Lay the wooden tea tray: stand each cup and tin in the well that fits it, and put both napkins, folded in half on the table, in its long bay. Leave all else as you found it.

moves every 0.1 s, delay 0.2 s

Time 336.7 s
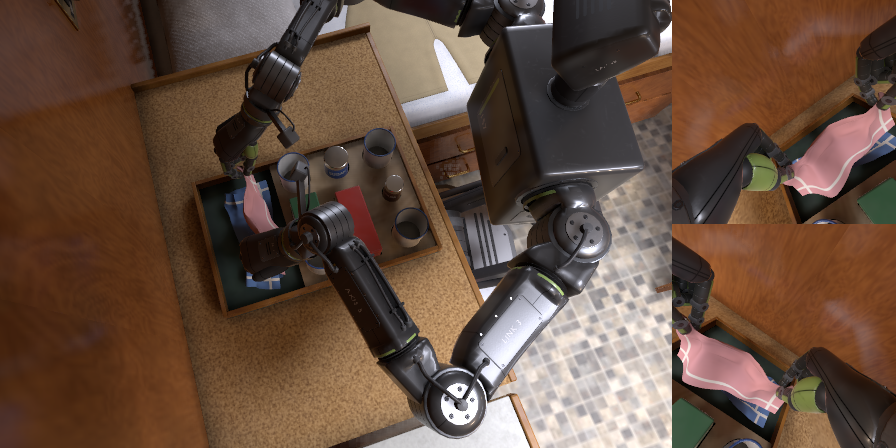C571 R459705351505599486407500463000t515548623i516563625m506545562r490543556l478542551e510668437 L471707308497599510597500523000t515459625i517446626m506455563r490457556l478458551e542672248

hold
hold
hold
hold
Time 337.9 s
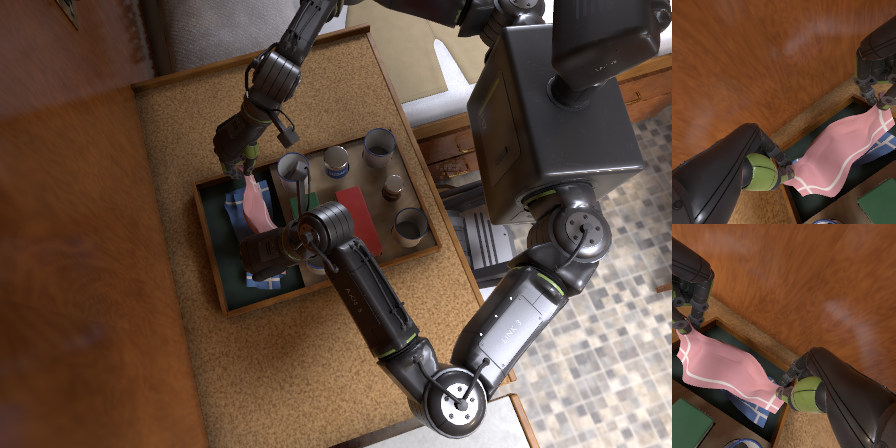C571 R459705351505599486407500463000t515548623i516563624m506545562r490543556l478542551e510668437 L471707308497599510597500523000t515459625i517446626m506455563r490457556l478458551e542672248

hold
hold
hold
hold
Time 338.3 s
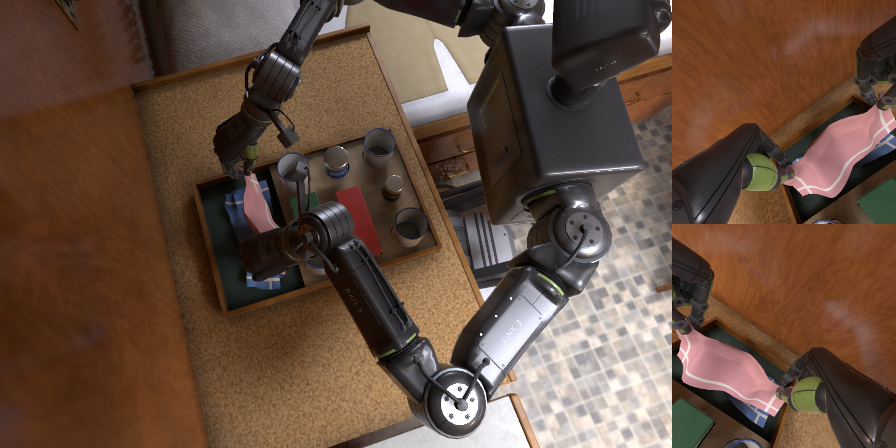C571 R459705351505599486407500463000t515548623i516563624m506545562r490543556l478542551e510668437 L471707308497599510597500523000t515459625i517446626m506455563r490457556l478458551e542672248

hold
hold
hold
hold
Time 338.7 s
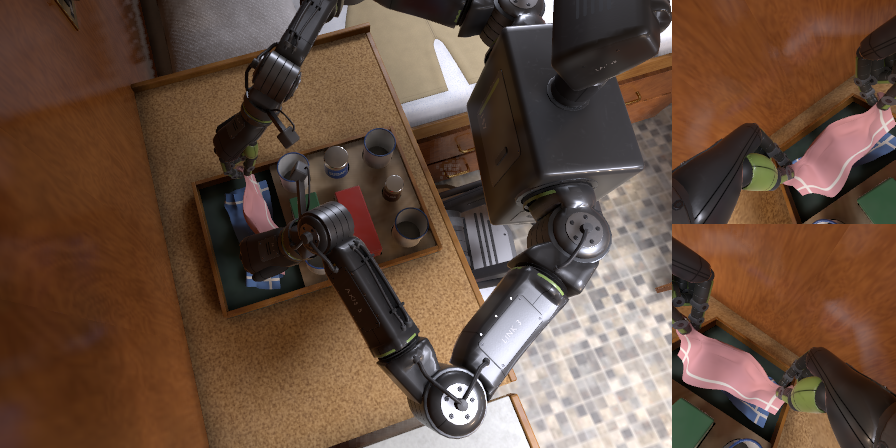C571 R459705351505599486407500463000t515548623i516563624m506545562r490543556l478542551e510668437 L471707308497599510597500523000t515459625i517446626m506455563r490457556l478458551e542672248

hold
hold
hold
hold
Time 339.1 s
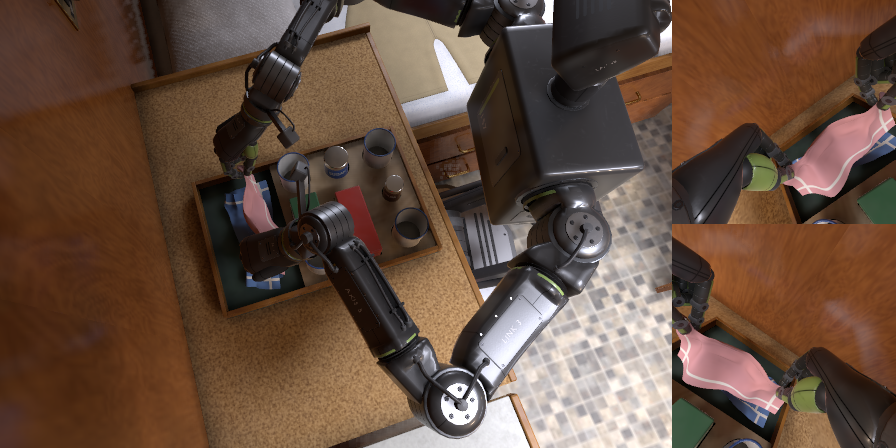C571 R459705351505599486407500463000t515548623i516563624m506545562r490543556l478542551e510668437 L471707308497599510597500523000t515459625i517446626m506455563r490457556l478458551e542672248

hold
hold
hold
hold
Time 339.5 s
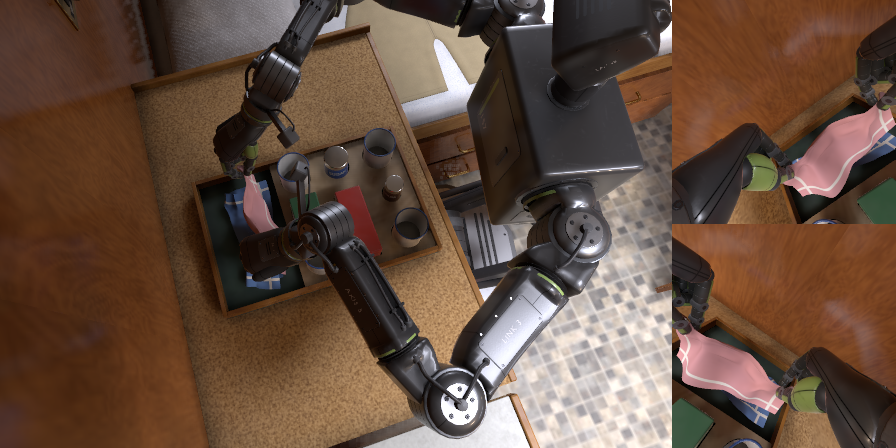C571 R459705351505599486407500463000t515548623i516563624m506545562r490543556l478542551e510668437 L471707308497599510597500523000t515459625i517446626m506455563r490457556l478458551e542672248

hold
hold
hold
R499507501501500500500 L499508500
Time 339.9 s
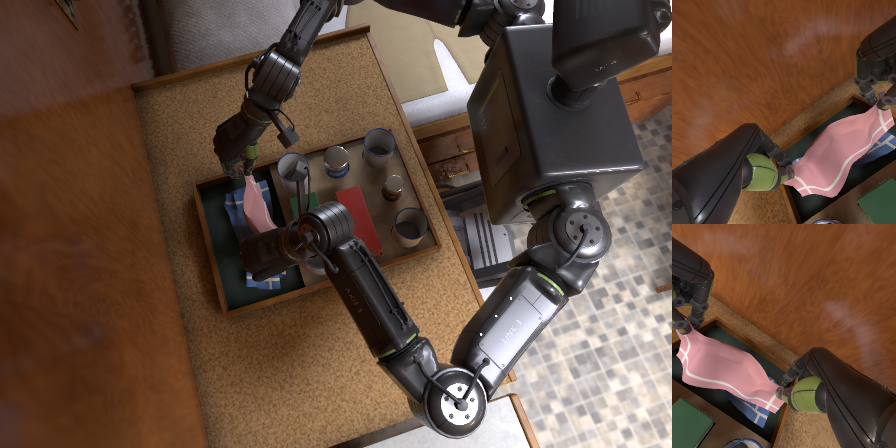C571 R459705351505599486407500463000t515548623i516563624m506545562r490543556l478542551e510668437 L471707308497599510597500523000t515459625i517446626m506455563r490457556l478458551e542672248

R495517501 L496517498
R487526499 L487525494
R479530496 L479529492
R473531493 L473531491
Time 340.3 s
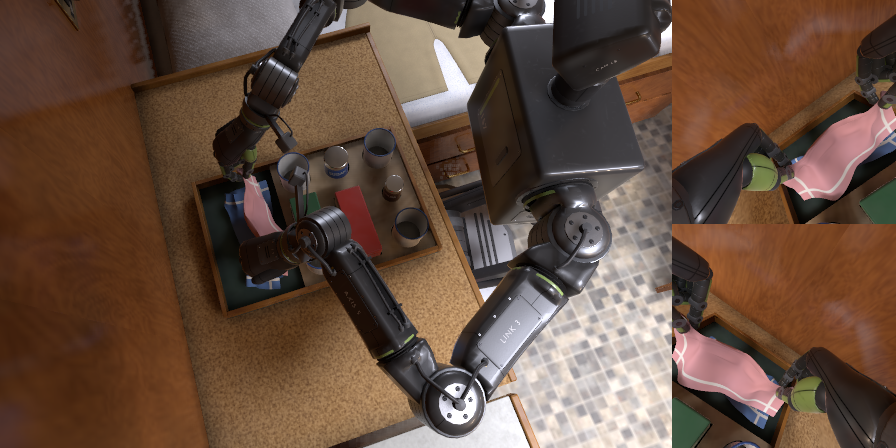C571 R455711351505599487407500463000t515548624i516563624m506545562r490543556l478542551e509672435 L468713307498599510597500523000t515459625i517446626m506455563r490457556l478458551e542676248

R472530492500500501500t501506498i501495499 L471531491e492512509
R477529494t501508497i501493498 L476530494e492509509
R483528496t501509496i501491497 L484528496e495512507
R490524497t501511495i501489497 L490524498e496513506
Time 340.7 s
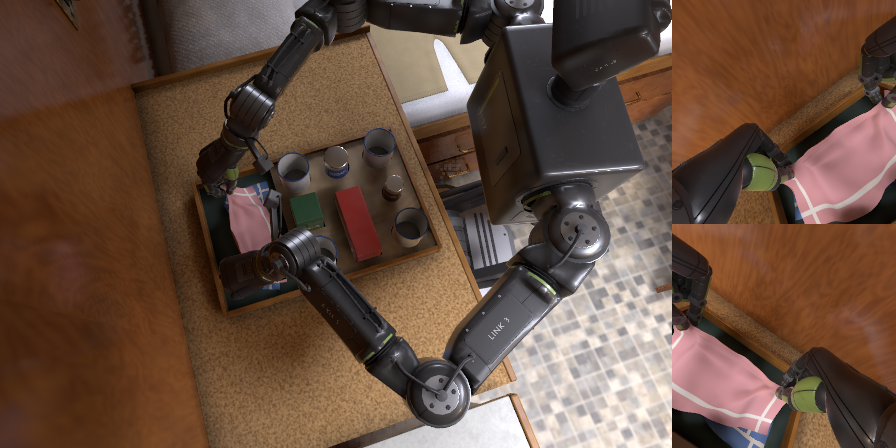C571 R444725347506599488407501463000t515548624i516563625m506545562r490543556l478542551e508679426 L456727303498599510597499523000t515459625i517446626m506455563r490457556l478458551e539681251

R494517499t501513494i501488496 L494517499
R498510500t501511495i501490497 L498509500
Rt501506498i501495499
Rt501505498i501496499 L501499501
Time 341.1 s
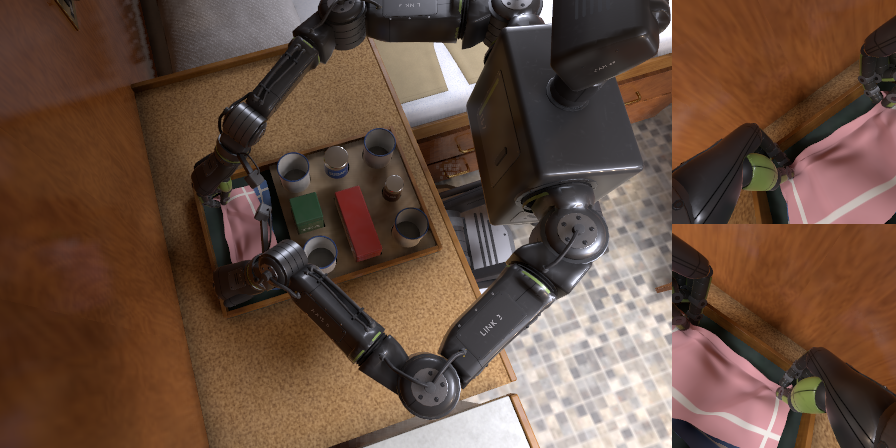C571 R440734346505599488407500463000t515548623i515562624m506545562r490543556l478542551e508684423 L453736302498599510597500523000t515459625i517446626m506455563r490457556l478458551e538685253

hold
hold
hold
R501499501
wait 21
R501500501t500503499m500500501r500500501l500500501 L501499501500499500500t502480493i503522491m500500501l500501501
R501500501499500500500t500495500i500498500m500499505r500500503 Lt501492496i501511495m500501505r500502504l501502502
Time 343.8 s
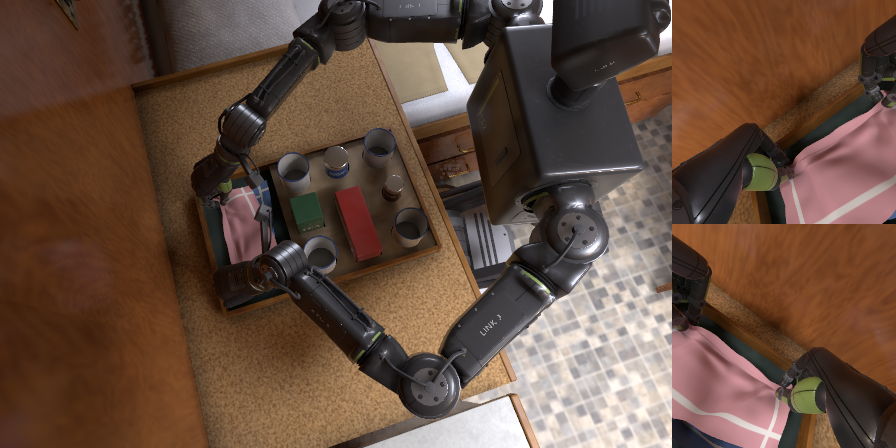C571 R440734346505599488407500463000t515548623i516562624m506545562r490543556l478542551e508684423 L453736302497599510597500523000t515459625i517446626m506455563r490457556l478458551e538685253

R501500501t500487501i500499501m500499509r500499506l501497505 L500499501t500505499i498495500m500501509r500504506l500501505
R500499501t500484501i499500501m500499509r500498506l501497507 Lt500510499i499492499m500499507r500502505l501501505
R499499500 L499498500t500511500i499491499m500500503l500501503
R498498499m500499503 L497498499t500507500i499494499m500500502r500500502l500500502
